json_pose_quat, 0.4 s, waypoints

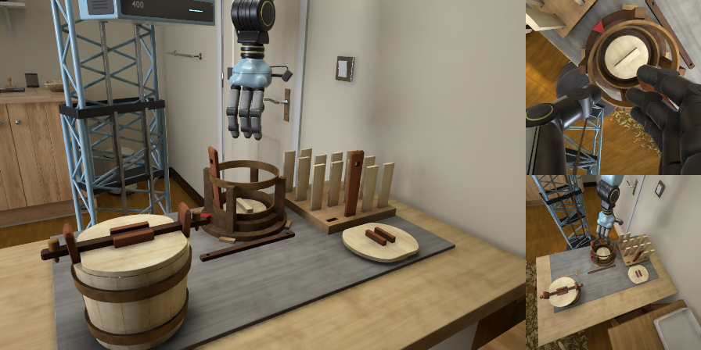R 505 41 260, 2 -2 -100, 41 -91 3, 30, tips 0 -27 176, 30 37 178, 0 26 178, -30 36 178. Base. Camera 1130 -681 471, -59 73 -34, 77 63 3
{"arm": {"position": [0.505, 0.041, 0.260], "rotation": [0.014, 0.978, 0.208, 0.007], "gripper": 0.030, "thumb": [0.000, -0.027, 0.176], "index": [0.030, 0.037, 0.178], "middle": [0.000, 0.026, 0.178], "ring": [-0.030, 0.036, 0.178]}, "base": [0.000, 0.000, 0.000]}

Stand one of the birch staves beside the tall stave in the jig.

{"arm": {"position": [0.519, 0.149, 0.232], "rotation": [0.019, 0.899, 0.438, 0.014], "gripper": 0.031, "index": [0.030, 0.037, 0.179], "ring": [-0.030, 0.037, 0.178]}}
